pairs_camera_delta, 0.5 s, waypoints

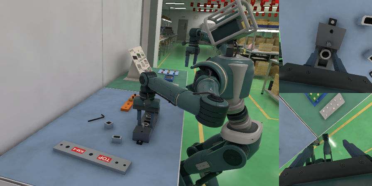R 356 -201 1337, -5 94 33, 65 -22 73, 110. L 26 138 869, -5 94 32, -97 -13 22, 46. Base. Camera 458, 5 -94 -33

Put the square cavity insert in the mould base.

R: position x=+0 y=+0 z=+0 | L: position x=-4 y=-33 z=-6 | base forward=+0 left=+0 turn_left=+0.0
